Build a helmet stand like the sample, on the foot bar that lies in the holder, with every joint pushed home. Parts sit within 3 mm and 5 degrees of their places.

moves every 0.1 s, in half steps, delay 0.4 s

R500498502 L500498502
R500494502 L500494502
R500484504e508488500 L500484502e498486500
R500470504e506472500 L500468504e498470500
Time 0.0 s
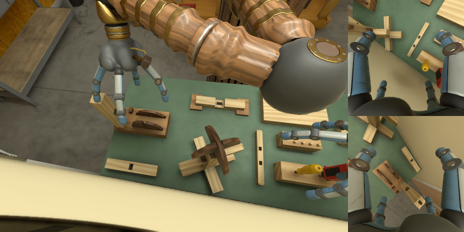C565 R453614321493588453400493501195t500390679i609500679m500609679r391500679e540555292 L588629274458590508544513589196t500610679i610500679m500390679r390500679e706598312

R500456504e506460500 L502454504e498458498
R500446504e508456502 L502446504e498454496
R500450502e508460502 L500450502e496456496
R500456502e508464500 L500456502e496460498
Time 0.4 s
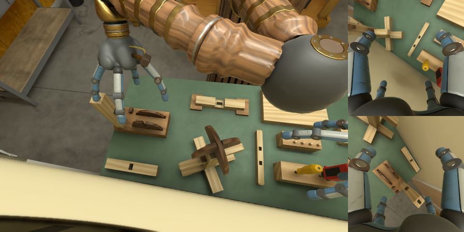C565 R453612321493588453400493501195t500390679i609500679m500609679r391500679e540553292 L588627274458590508544513589196t500610679i610500679m500390679r390500679e706597312

R500460502e508464500 L500460500e498460500
R500456502e508460500 L500456502e498458498
R500460504e508462500 L500460502e498462498
R500462504e508466500 L500462502e498464500
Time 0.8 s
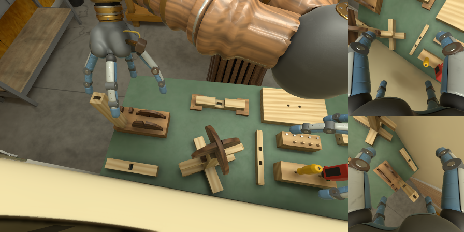C565 R453601321493588453400493501195t500390679i609500679m500609679r391500679e540543292 L588616274458590508544513589196t500610679i610500679m500390679r390500679e706587312

R500462502e508466500 L500462502e498464500
R500466502e508468500 L500466504e498466502
R500480504e508478500 L500480504e498478502
hold
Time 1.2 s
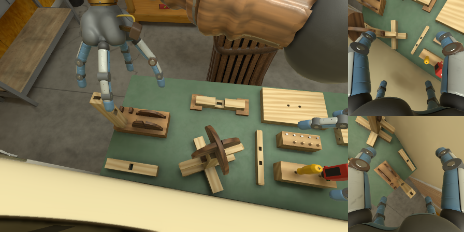C565 R453592321493588454400493501195t500390679i609500679m500609679r391500679e540534292 L588607274458590508544513589196t500610679i610500679m500390679r390500679e706578312

hold
hold
hold
hold
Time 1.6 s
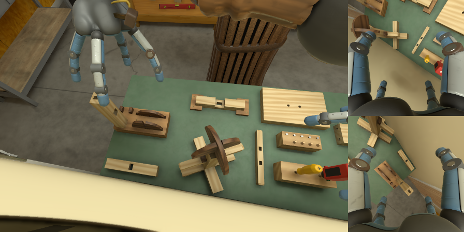C565 R453587321493588453400493501195t500390679i609500679m500609679r391500679e540527292 L588602274458590508544513589196t500610679i610500679m500390679r390500679e706571312

B499499500
B495495500
B489488500
B483481500
R492500508 B478475500
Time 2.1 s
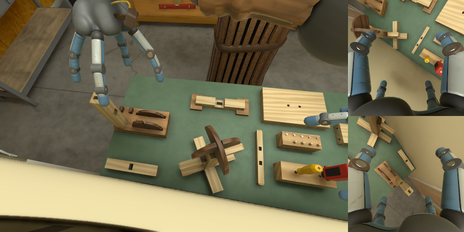C565 R453587321493588453400493501195t500390679i609500679m500609679r391500679e540527292 L588602274458590508544513589196t500610679i610500679m500390679r390500679e706571312

L492496506 B472469500
B467463500
B463459500
B460456500
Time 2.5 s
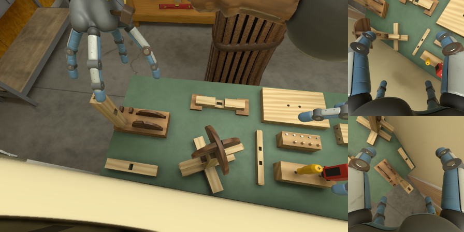C565 R449587325493588454400492501195t500390679i609500679m500609679r391500679e535527296 L584602278458590508544513589196t500610679i610500679m500390679r390500679e701571317

B458453500
B456451500
B454449500
B454448500
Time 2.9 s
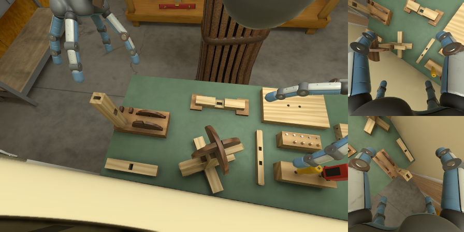C565 R433587339493588453400493501195t500390679i609500679m500609679r391500679e519527310 L567602292458590508544513589196t500610679i610500679m500390679r390500679e686571330

B454449500
L500498502 B455451500
B457453499
B460456500
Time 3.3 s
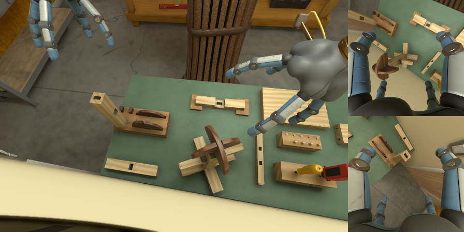C565 R412587358493588454400493501195t500390679i609500679m500609679r391500679e498527329 L546602311458590508544513589196t500610679i610500679m500390679r390500679e664571350

B464459500
B468464500
B473470500
B478475500
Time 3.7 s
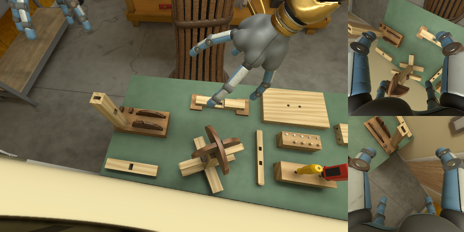C565 R389587378494588453400493501195t500390679i609500679m500609679r391500679e476527348 L524602331458591508544513589196t500610679i610500679m500390679r390500679e642571369

B483481500
B489488500
B495495500
hold
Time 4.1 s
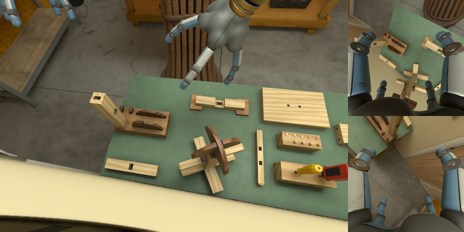C565 R373587392494588453400493501195t500390679i609500679m500609679r391500679e460527363 L507602345458591508544513589196t500610679i610500679m500390679r390500679e626571383

hold
hold
hold
hold
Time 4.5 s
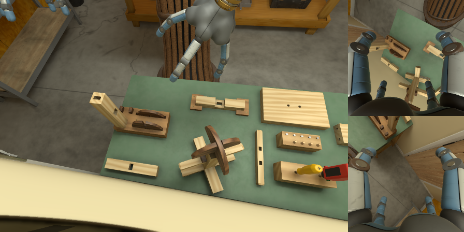C565 R367587398494588453400493501195t500390679i609500679m500609679r391500679e455527368 L502602351458591508544513589196t500610679i610500679m500390679r390500679e620571389

hold
hold
hold
R514500484500494504500t500502500i499500500m500499500r501500500e538484507 L522506506506486500500
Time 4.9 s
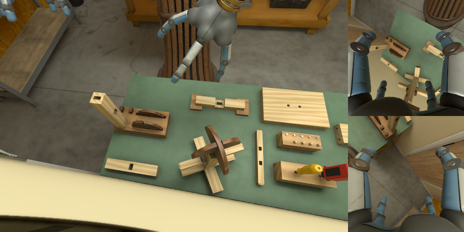C565 R368587397493588454400493501195t500390679i609500679m500609679r391500679e454527368 L503602350458590508544513589196t500610679i610500679m500390679r390500679e621571389

R525500464502488506500t500507500i493500500m500493500r507500500e574460515 L546512509512470500500
R541498445504482510500t500512500i488500500m500488500r512500500e600444529 L572516513518456500500
R551498433504476514500t500511500i489500500m500489500r511500500e614470532 L588520517524448500500
R557500423504474514500t500508500i489500500m500489500r511500500e618512532 L594524517526442500500
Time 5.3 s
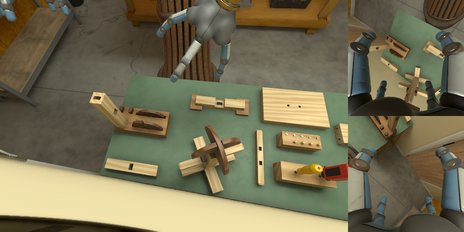C565 R368587397493588453400493501195t500390679i609500679m500609679r391500679e454527368 L502602350458590508544513589196t500610679i610500679m500390679r390500679e620571389

R557502419506474516500t500505500i489500500m500489500r511500500e615536536 L594526517528440498500
R559504423506472516500t500504500i489500500m500489500r511500500e609536540 L592526517528440498500
R561504429504472514500t500506500i489500500m500489500r511500500 L590526515528442498500
R567504435504472514500t500507500i489500500m500489500r511500500 L590524517528442498500
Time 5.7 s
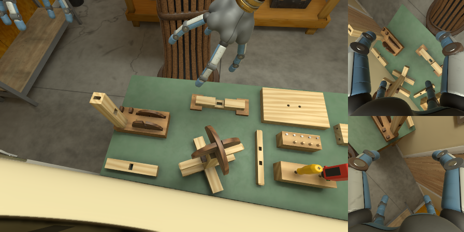C565 R375587386494589455402487487177t500402679i598500679m500598679r402500679e472518373 L516605352456590506515500599196t500610679i610500679m500390679r390500679e631576399

R573504439504472514500t500508500i489500500m500489500r511500500 L590522517528442498500
R579504447504470514500t500508500i489500500m500489500r511500500e585528557 L590524517528442500500
R581504453504470512500t500509500i489500500m500489500r511500500 L590526517530442500500
R583504457504472512500t500509500i489500500m500489500r511500500 L588524515530442500500
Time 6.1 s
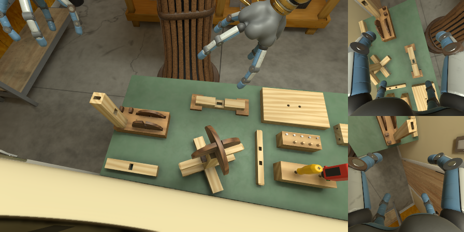C565 R389588368493590458409477467158t500408679i586500679m500586679r414500679e495525381 L537612355454589504469479593196t500610679i610500679m500390679r390500679e644582416

R583504459504472512500t500509500i488500500m500488500r512500500 L582522515530442500500e519518564
R585506461504470512500t500509500i488500500m500488500r512500500 L574520515530442500500
R583508459506470512500t500510500i488500500m500488500r512500500e553546557 L566518513530442500500
R579512457506470512500t500511500i489500500m500489500r511500500e541554549 L560516511530442500500
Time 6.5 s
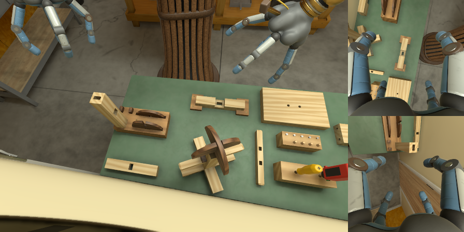C565 R406589356492591460421470446135t500418679i573500679m500573679r427500679e514531393 L557617358452588503433462563196t500610679i610500679m500390679r390500679e653587433

R575518455504470512500t500512500i494500500m500494500r506500500e531546544 L556516509530442502500
R569526453504470512500t500512500i495500500m500495500r505500500e525540538 L552514509530444502500
R561530453504468512500t500504499i498500499m500498499r502500499e518534530 L548512511530444502500
R551538453504468510500t500508498i486500496m500486496r514500496 L544512511532442502500
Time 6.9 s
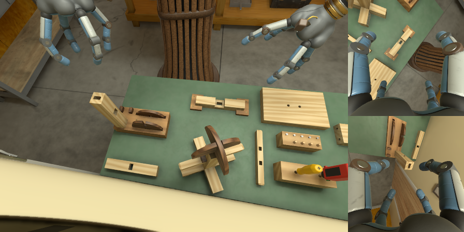C565 R426591346492592462438466429110t500430679i559500679m500559679r441500679e528540406 L575622361451587501414451517196t500610679i610500679m500390679r390500679e657590448

R545546451506470510500t500503500i499500500m500499500r501500500 L542510509532442504500
R537554447506470510500t500504501 L540510507530444504500
R531558446504468510500t500501500i501500501m500501501r499500501 L538510507532444504500
R521564446504468510500t500502500i503500500m500503500r497500500e484542490 L534508508532444504500
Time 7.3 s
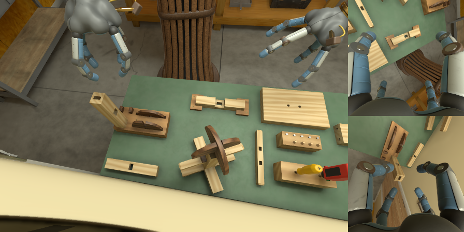C565 R441596335491593465460464416089t500443679i552500679m500552679r448500679e534549415 L587626362449586499419452468196t500610679i610500679m500390679r390500679e659592457

R515570446504470510500i502500500m500502500r498500500e478542484 L532506508532444504500
R507574446504470510500e472546480 L530506508532444504500
R503578446504470510500e468550478 L528506508532444504500
R501578444504470508500e464546475 L526506508534444504500
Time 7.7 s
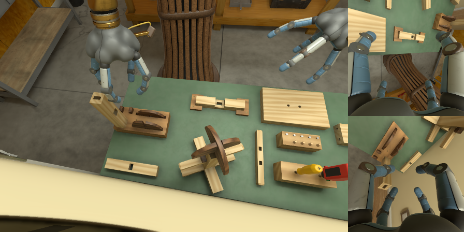C565 R451608324491594468484467407083t500447679i549500679m500549679r451500679e533558415 L596628364447585498444463426196t500610679i610500679m500390679r390500679e660592464

R501578444504470508500e462544475 L524506506534444506500
R499578446504470510500e460542475 L520504506534444506500
R499578446504470510500e456540473 L518504506534446506500
R499578444502470508500e452538471 L518504506532446508500
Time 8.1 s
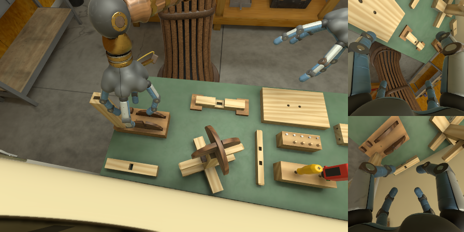C565 R454624311490595471509471405083t500449679i551500679m500551679r449500679e527568411 L603630365446584495484484403196t500610679i610500679m500390679r390500679e661592469

R499578446502472508500e450536471 L516504506532444508500
R499574448504472508500e448532471 L516502506532446506500
R501568452502474508500e448528471 L516502506532450506500
R499552462502480506500e456520477 L512502504524460506500
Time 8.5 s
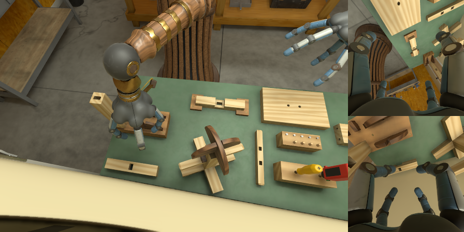C565 R455642299490596473532478408083t500449679i551500679m500551679r449500679e518577405 L609632366445583494526511404196t500610679i610500679m500390679r390500679e662592472

R498536474500486504500e468512480 L506500504516472504500
R496516486498492502500 L502498504508486502500
hold
hold
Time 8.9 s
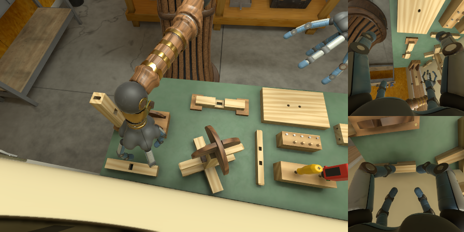C565 R455659287489596475552485416083t500449679i551500679m500551679r449500679e507584399 L613633366443582491561535429196t500610679i610500679m500390679r390500679e662591475

hold
hold
hold
R496498502 L496498502
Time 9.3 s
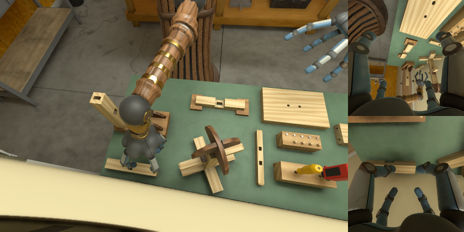C565 R456664283488596475558487420083t500449679i551500679m500551679r449500679e503585397 L614633366443582490569541440196t500610679i610500679m500390679r390500679e662592477

R494496504 L494496504
hold
hold
hold
Re490510498
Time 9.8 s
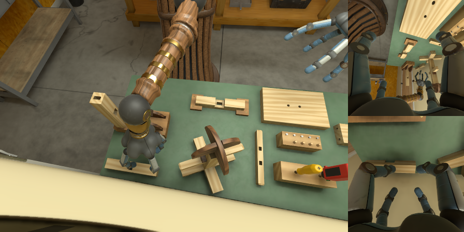C565 R455664283489596475558486420083t500449679i551500679m500551679r449500679e503585397 L614633366443582490569541440196t500610679i610500679m500390679r390500679e662592477

Re480530504
Re472542506
Re470546508
Re468544506 L498498502
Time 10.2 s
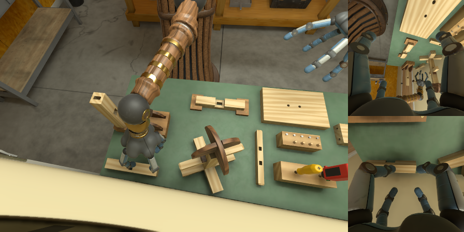C565 R455664283489596475558486420083t500449679i551500679m500551679r449500679e503585397 L614633367443582490569541440196t500610679i610500679m500390679r390500679e662592477

Re464542507
Re462540505
Re462536505
Re462534503
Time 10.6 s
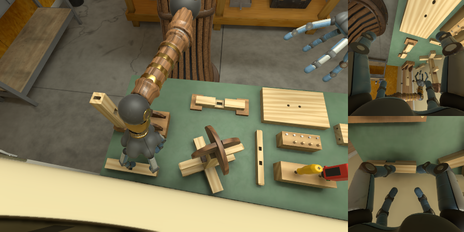C565 R455664283488596475558486420083t500449679i551500679m500551679r449500679e499594399 L613633367443582490569541440196t500610679i610500679m500390679r390500679e662592477

Re460530501
Re458528501
Re458526501
Re458524499
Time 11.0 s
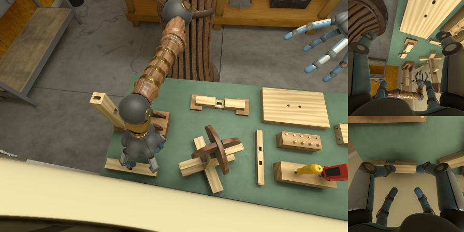C565 R455664283488596475558487420083t500449679i551500679m500551679r449500679e492603401 L614633367443582490569541440196t500610679i610500679m500390679r390500679e662592477

Re460520499
Re460518497
Re458516497
Re458514497
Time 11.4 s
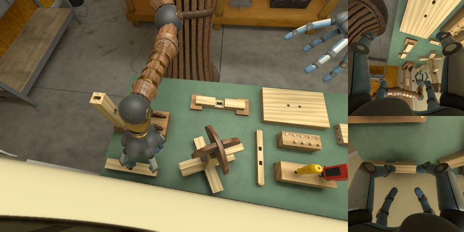C565 R455664283488596475558487420083t500449679i551500679m500551679r449500679e483610402 L614633367443582490569541440196t500610679i610500679m500390679r390500679e662592477

Re458512495
Re460510495
Re468506494
hold
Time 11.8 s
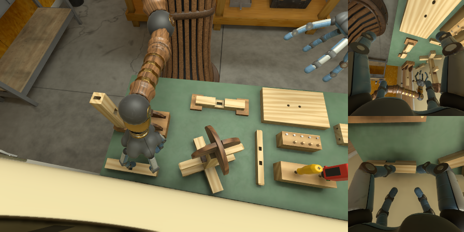C565 R455664283488596475558487420083t500449679i551500679m500551679r449500679e474615403 L614633367443582490569541440196t500610679i610500679m500390679r390500679e662592477

hold
hold
R496516490
R494538478
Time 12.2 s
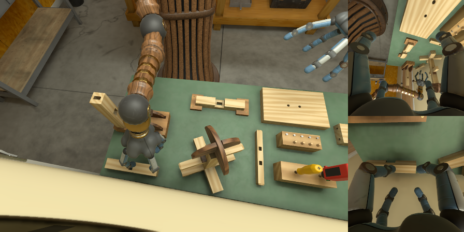C565 R455664283488596475558486420083t500449679i551500679m500551679r449500679e466618403 L614633367443582490569541440196t500610679i610500679m500390679r390500679e662592477

R492554470500498498500
R494562466
R494562474
R496556488
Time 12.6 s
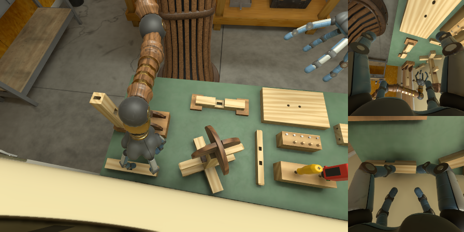C565 R455667281488596475558486420083t500449679i551500679m500551679r449500679e466617402 L614633367443582490569541440196t500610679i610500679m500390679r390500679e662592477

R496552496
R500546500
R500542502
R498536502
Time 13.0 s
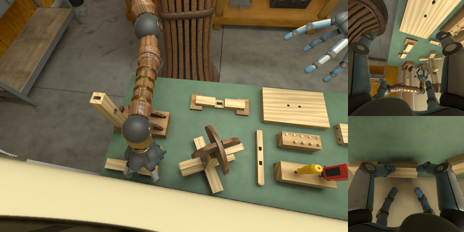C565 R454680275489596476558487420083t500449679i551500679m500551679r449500679e463613397 L614633366443582490569541440196t500610679i610500679m500390679r390500679e662592477

R498520502
R498506502
hold
hold
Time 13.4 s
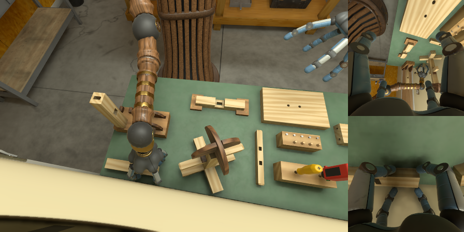C565 R454691274489596476559486420083t500449679i551500679m500551679r449500679e461612396 L614633367443582490569541440196t500610679i610500679m500390679r390500679e662592477

Rt500505500i496500500m500495500r505500500
hold
Rt500505500i496500500
Rt500505500i496500500m500495500r505500500
Rt500505500i496500500m500495500r500499500
Rt500501500i496500500r499500500
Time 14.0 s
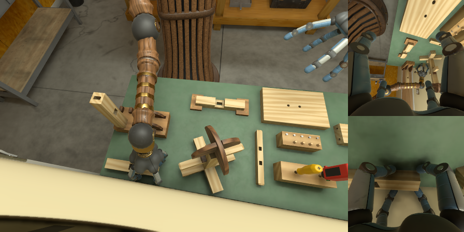C565 R454693274489596475559486420081t500450679i551500679m500551679r450500679e460612396 L614633367443582490569541440196t500610679i610500679m500390679r390500679e662592477

Rt500502499i497500499m500496499r505500499
Rt500507497i491501497m501490496r513500496
Rt500512495i485501494m501484493r520499493
Rt500512496i484501495m501483494
R498488504i486502495m503486495r513496495
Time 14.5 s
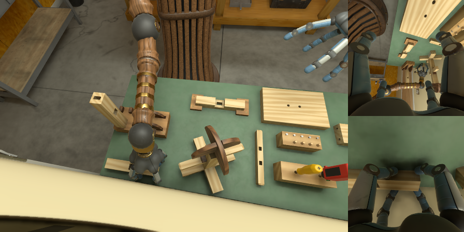C565 R454693274489596475559486420069t500456679i545500679m499545679r453500679e460612396 L614633367443582490569541440196t500610679i610500679m500390679r390500679e662592477

R498470506i489504496m505489496r511494496
R500454508t500510496i490506496r511493496
R500442512m506491497r511492496
R500442514
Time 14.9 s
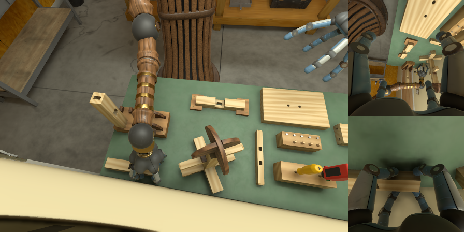C565 R454693274489596475558486420061t500458678i540497677m497539677r460504677e460612396 L614633366443582490569541440196t500610679i610500679m500390679r390500679e662592477

R500454514i490507496m507491497r511490496
R498470510
R498486504i490508496m508491497r512489496
hold
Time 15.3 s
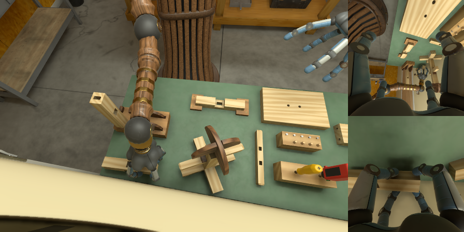C565 R454683276490596475558485420059t500459678i540497677m497538676r460504677e462614398 L614633367443582490569541440196t500610679i610500679m500390679r390500679e662592477

hold
Rt500510496i490509496m509491497r512488495
R508492512498494502500
R524486526498488502500
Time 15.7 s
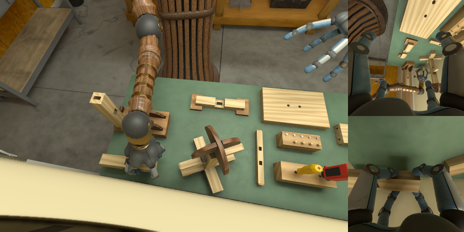C565 R454678277490596475559485420060t500459678i540497677m497538676r460503677e463615400 L614633367443582490569541440196t500610679i610500679m500390679r390500679e662592477

R545482543496480502500i489510496m511491497
R561476555494472502500e523542554
R571474565494468502500e523542560
R575472567496466502500
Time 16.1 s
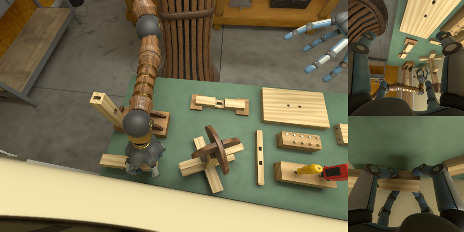C565 R456677278490596474561485422060t500459678i540497677m497538676r460503677e463616400 L614633366443582490569541440196t500610679i610500679m500390679r390500679e662592477

R575476569496464502500i489511496m512491497
R573482571496464502500
R573488573498464504500
R573492575498464504500
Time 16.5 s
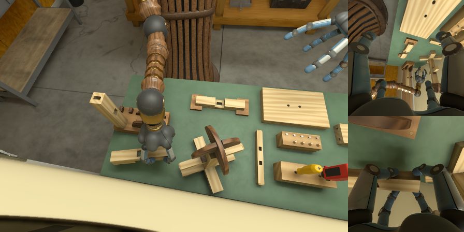C565 R470672290495595468576483438060t500459678i540497677m497538677r460503677e467626413 L614633367443582490569541440196t500610679i610500679m500390679r390500679e662592477

R571498579500464504500
R569504581500464504500
R567510581502464504500
R565516581502464506500
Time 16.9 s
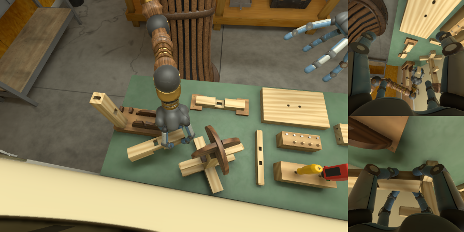C565 R487668305502594465590483461060t500459678i540498677m497539677r460503677e467634426 L614633367443582490569541440196t500610679i610500679m500390679r390500679e662592477

R563516583502464506500
R563514583504466506500
R563512583506466506500
R561510583506466508500
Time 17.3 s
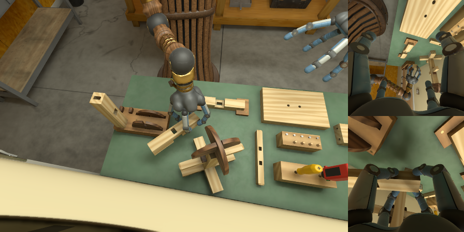C565 R502669323509594466598486487060t500459678i540498677m497539677r460503677e466640438 L614633367443582490569541440196t500610679i610500679m500390679r390500679e662592476

R563506583506466508500
R563504585506466508500
R561504585506466508500
R561502585508466510500
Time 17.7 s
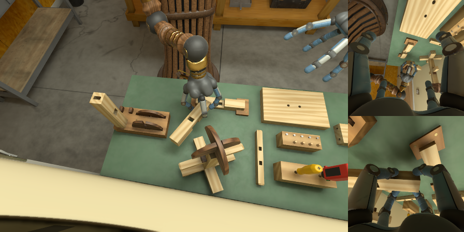C565 R517673341512595472599491512060t500459678i540498677m497539677r460503677e464644447 L614633367443582490569541440196t500610679i610500679m500390679r390500679e662591476

R561500583508466510500e522498510
R559502579508468510500
R545512563506474508500
R523526536502486504500
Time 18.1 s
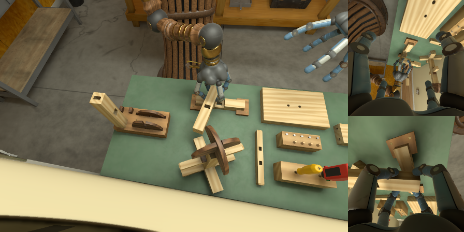C565 R531674359512597479593496537060t500459678i540498677m497539677r460503677e464645452 L614633367443582490569541440196t500610679i610500679m500390679r390500679e662591476

R506526512502496500500
R500514504
hold
hold
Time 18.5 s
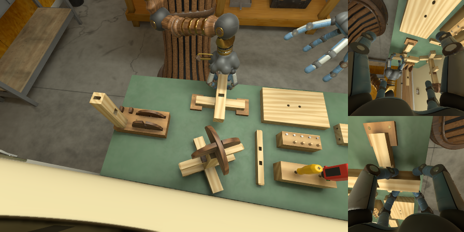C565 R542677375509599487583500556060t500459678i540497677m497539677r460503677e468645454 L614633367443582490569541440196t500610679i610500679m500390679r390500679e662591476

hold
R498496502498500500500
R496496500
R492498494506500498500
R490500490514498496500
R492502494512498498500
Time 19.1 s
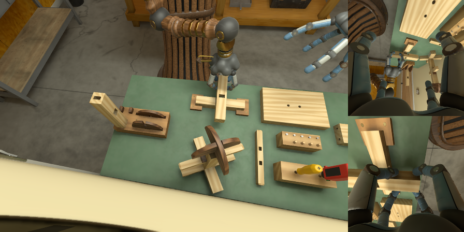C565 R543680375510599488583499556060t500459678i540497677m497539677r460503677e467645454 L614633367443582490569541440196t500610679i610500679m500390679r390500679e662591476

R496504500
R498504504
R498500506
R500498508
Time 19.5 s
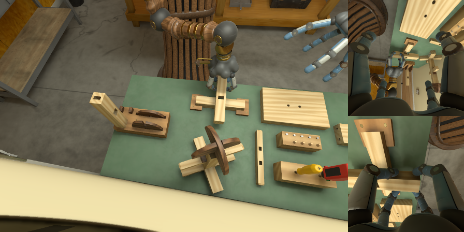C565 R542680374511599495582494557060t500459678i540497677m497539677r460503677e468645452 L614633367443582490569541440196t500610679i610500679m500390679r390500679e662592476

hold
R498504504496500500500
R498508506494500502500
R500516508488500508500
